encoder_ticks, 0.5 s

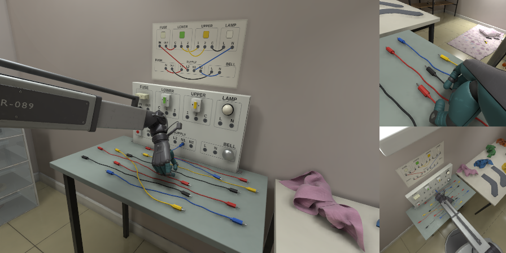R joints -12 74 161 -35 -95 168, 645 -14 814, 36 -32 -88, -78 -62 -9, 9, tips 18 28 104, 18 67 105, 6 36 87, -8 31 78, -18 32 70. Torso joints 667. Base. Camera 239 -446 1191, 70 65 -29, 70 -71 8
1911,2894,161,1648,962,3954,9,18,28,104,18,67,105,6,36,87,-8,31,78,-18,32,70,667,0,0,2048

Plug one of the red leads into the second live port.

1920,2887,170,1657,950,3973,8,18,28,104,18,67,105,6,36,87,-9,31,78,-18,33,71,667,0,0,2048
